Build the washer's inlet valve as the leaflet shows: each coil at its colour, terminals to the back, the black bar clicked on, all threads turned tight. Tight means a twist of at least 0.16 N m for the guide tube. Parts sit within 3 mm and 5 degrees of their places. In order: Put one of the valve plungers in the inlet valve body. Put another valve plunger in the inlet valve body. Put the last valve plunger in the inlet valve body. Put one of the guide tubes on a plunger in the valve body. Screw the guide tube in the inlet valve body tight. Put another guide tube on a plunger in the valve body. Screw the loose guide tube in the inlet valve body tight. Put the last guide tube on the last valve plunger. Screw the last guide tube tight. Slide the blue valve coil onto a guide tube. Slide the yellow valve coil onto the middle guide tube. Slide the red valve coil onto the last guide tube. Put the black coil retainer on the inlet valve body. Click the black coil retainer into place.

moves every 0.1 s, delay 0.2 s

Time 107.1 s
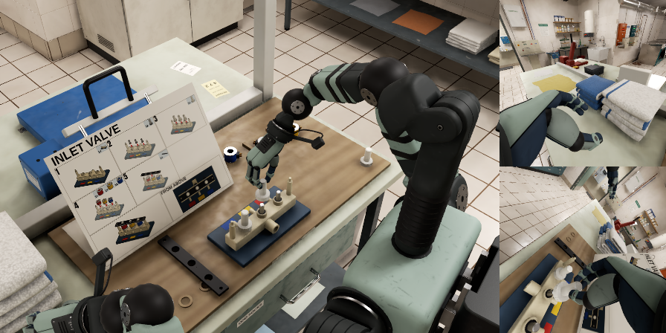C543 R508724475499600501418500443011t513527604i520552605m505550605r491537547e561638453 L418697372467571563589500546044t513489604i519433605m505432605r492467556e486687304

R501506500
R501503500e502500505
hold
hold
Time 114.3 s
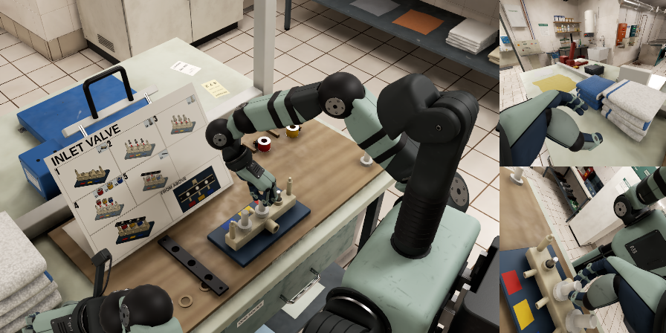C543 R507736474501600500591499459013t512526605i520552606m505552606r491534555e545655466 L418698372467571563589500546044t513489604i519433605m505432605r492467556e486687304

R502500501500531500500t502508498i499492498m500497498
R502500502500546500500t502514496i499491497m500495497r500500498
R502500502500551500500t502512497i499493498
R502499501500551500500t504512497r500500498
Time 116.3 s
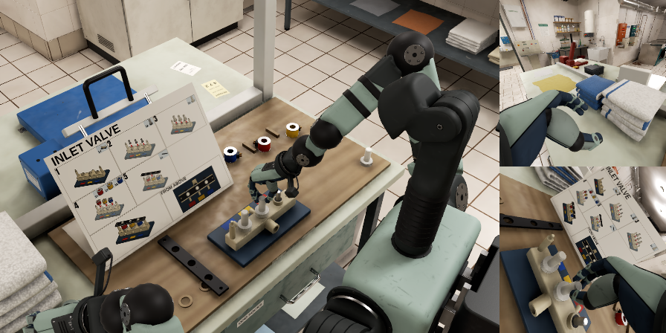C543 R508737475501600499413501550009t512528604i521551606m505550605r491536547e577640479 L418698372467571563589500546044t513489604i519433605m505432605r492467556e486687304

R500499499501551501500e463510463
R501500499500546501500
R501500500500536500500
R501499500500524500500t507515496r500500499
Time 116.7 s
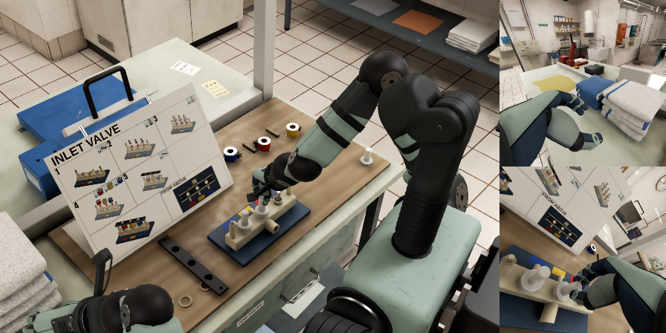C543 R508737474500600500480500598010t512528604i521551606m505550605r491536547e557642457 L418698372467571563589500546044t513489604i519433605m505432605r492467556e486687304

R501499500500511500500
R501499500500503500500
hold
hold
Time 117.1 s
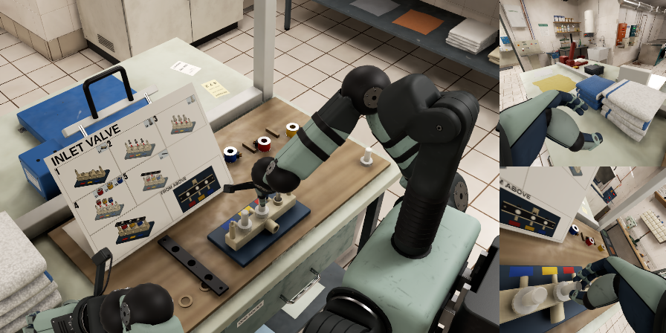C543 R508737474500600500509500600010t512528605i521551605m505550605r491536547e554644454 L418698372467571563589500546044t513489604i519433605m505432605r492467556e486687304

R500500500500501500500t503508498i499494499m500497499
Rt500501500i500499500m500499500
R500500500500499500500t500499500i500501500m500501500
R500500500500494500500
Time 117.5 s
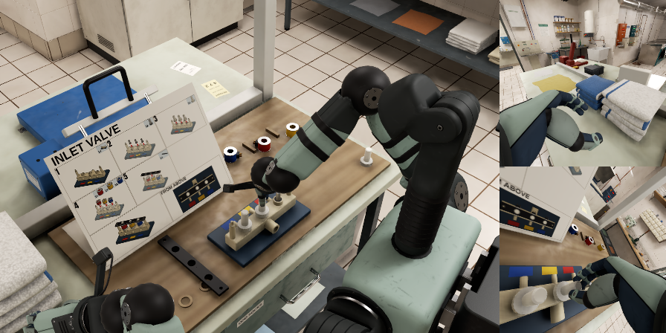C543 R508737474500600500510500600010t513527605i521551606m505550605r491536547e553644454 L418697372467571563589500546044t513489604i519433605m505432605r492467556e486687304

R501500500500476500500t501499500m500501500
R501499501500457500500t501499500i500501500m500501500
R502499500500449501500t501496500i500504500m500505500
R503499500500448501500t500494499i500506499m500507499r500499504
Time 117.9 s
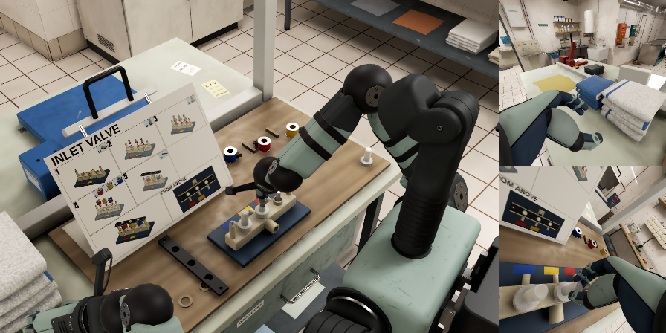C543 R508737474501600500494500600014t512526605i521552606m505551605r491536547e556642455 L418698372468571563589500546044t513489604i519433605m505432605r492467556e486687304

R502499501500449501500i499504500m500506500
R501499501501450500500t500498500i499502500m500502501r500499504e540510559
R502499501501451500500r500499505
R502500502501452500500t500501500m500499500
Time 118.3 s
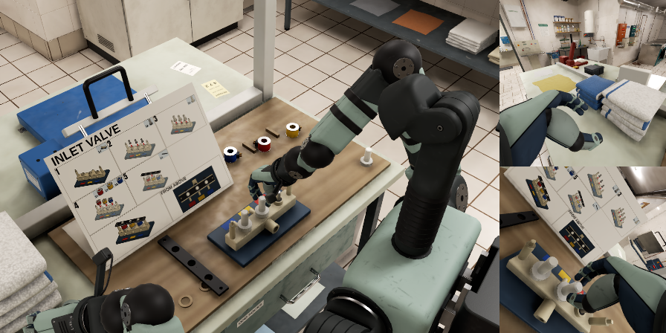C543 R508737474500600500420500560025t513520604i520558606m505558605r491535550e576640478 L418697372467571563589500546044t513489604i519433605m505432605r492467556e486687304

R502500502500451500500r500499504
R501499501500449500500r500500502
R501499500501447500500
R501500500501447500500
